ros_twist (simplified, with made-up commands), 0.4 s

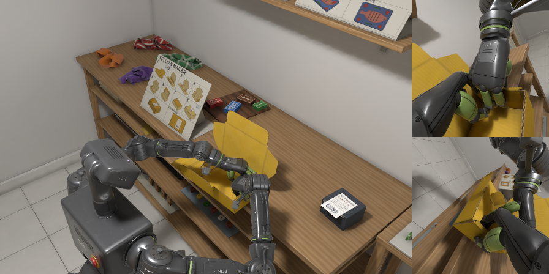R 528 -123 888, 35 -1 -94, 2 100 -1, 6, tips 15 37 124, 24 58 125, 6 59 124, -10 43 56, -21 42 51. L 563 -94 914, 21 -35 -91, -60 69 -41, 43, tips 15 -18 124, 24 -78 126, 6 -74 125, -10 -40 66, -22 -40 59. Base. Camera -303 -823 2022, 53 59 -61, 74 -67 0

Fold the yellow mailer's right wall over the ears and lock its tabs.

right_twist: {linear: {x: 0.000, y: 0.000, z: 0.000}, angular: {x: 0.00, y: 0.00, z: 0.00}}
right_gripper: {position: 0.001}
right_thumb: {thumb_x: -0.003, thumb_y: -0.013, thumb_z: 0.005}
right_index: {index_x: 0.003, index_y: 0.004, index_z: 0.001}
right_middle: {middle_x: 0.000, middle_y: 0.000, middle_z: 0.000}
right_ring: {ring_x: 0.000, ring_y: 0.000, ring_z: 0.000}
right_little: {little_x: 0.000, little_y: 0.000, little_z: 0.000}
left_twist: {linear: {x: -0.001, y: 0.000, z: -0.001}, angular: {x: 0.00, y: 0.00, z: 0.00}}
left_gripper: {position: 0.028}
left_thumb: {thumb_x: 0.000, thumb_y: 0.000, thumb_z: 0.000}
left_index: {index_x: 0.000, index_y: 0.012, index_z: -0.002}
left_middle: {middle_x: 0.002, middle_y: -0.003, middle_z: 0.002}
left_ring: {ring_x: 0.000, ring_y: 0.000, ring_z: 0.000}
left_little: {little_x: 0.000, little_y: 0.000, little_z: 0.000}
cmd_vel: {linear: {x: 0.000, y: 0.000}, angular: {z: 0.000}}
